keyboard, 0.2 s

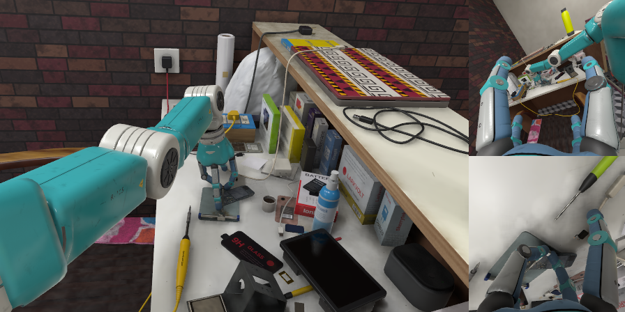R 5 511 726, 22 98 -2, 97 -22 -5, 1, tips 0 -5 121, 79 0 120, 0 10 123, -80 0 120. L -565 201 393, 97 7 22, 23 -31 -92, 126, tips 0 73 123, 73 0 123, 0 -73 123, -73 0 123. Camera 528, 3 51 86, 100 -7 0

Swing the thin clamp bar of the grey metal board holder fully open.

R> a2 w1 q1 l1 x1 index -4 0 2 ring 4 0 2
